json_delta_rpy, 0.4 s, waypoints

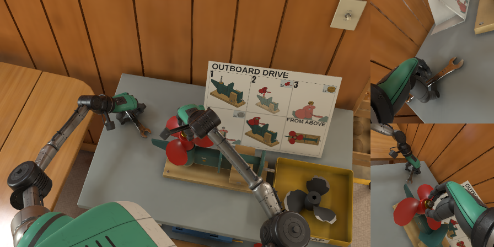R 553 86 231, -1 -1 -100, 73 69 -1, 29, tips 15 24 125, 24 68 125, 6 68 126, -10 41 62, -22 40 57. L 644 343 2, 12 -9 -99, -82 56 -14, 15, tips 18 -26 106, 17 -68 108, 7 -43 74, -10 -40 66, -22 -39 60. Base. Camera -72 -208 1417, 47 22 -86, 42 -91 -1

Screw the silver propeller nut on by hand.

{"right": {"position": {"x": -13.3, "y": 14.0, "z": 6.8}, "thumb": {"thumb_x": 0.0, "thumb_y": 0.7, "thumb_z": -0.1}, "index": {"index_x": 0.0, "index_y": -0.2, "index_z": 0.0}, "middle": {"middle_x": 0.0, "middle_y": -0.4, "middle_z": 0.0}, "ring": {"ring_x": 0.0, "ring_y": 0.1, "ring_z": 1.8}, "little": {"little_x": 0.0, "little_y": -0.1, "little_z": 1.8}}, "left": {"position": {"x": -0.1, "y": -0.1, "z": 0.0}, "rotation": {"roll": 0.0, "pitch": 0.1, "yaw": 0.1}, "thumb": {"thumb_x": 0.1, "thumb_y": -0.3, "thumb_z": 0.3}, "index": {"index_x": 0.7, "index_y": -0.5, "index_z": -0.2}, "middle": {"middle_x": 0.0, "middle_y": 0.0, "middle_z": 0.1}, "ring": {"ring_x": 0.0, "ring_y": 0.1, "ring_z": 0.0}, "little": {"little_x": 0.0, "little_y": -0.5, "little_z": -0.8}}, "base": {"forward": -0.1, "left": 0.0, "turn_left": 0.0}}
